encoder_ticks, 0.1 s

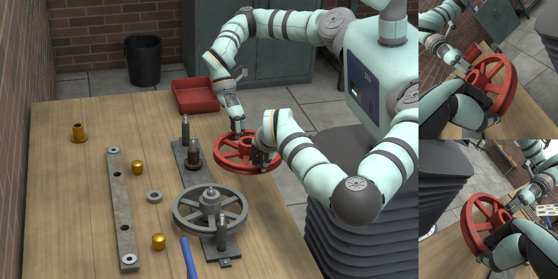R joints 65 65 -55 119 123 -72 -19, 399 -118 95, 0 0 -100, -15 99 0, 4, tips 13 32 104, 18 49 106, 5 50 105. L joints 72 59 -64 129 95 -63 21, 374 48 96, 0 0 -100, -16 99 0, 4, tips 14 -32 104, 18 -49 105, 5 -49 105. Torso joints 216. Base. Camera 760 1247 970, -18 -83 -53, -98 21 0
2783,2790,1417,3399,3447,1227,1833,4,13,32,104,18,49,106,5,50,105,2862,2714,1323,3511,3132,1328,2284,4,14,-32,104,18,-49,105,5,-49,105,216,0,0,2048

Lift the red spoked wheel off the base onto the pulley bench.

2716,2789,1393,3456,3293,1313,1915,0,22,75,69,15,16,84,4,34,96,2805,2698,1304,3469,3143,1348,2139,0,20,-75,71,16,-17,84,4,-31,95,216,0,0,2048
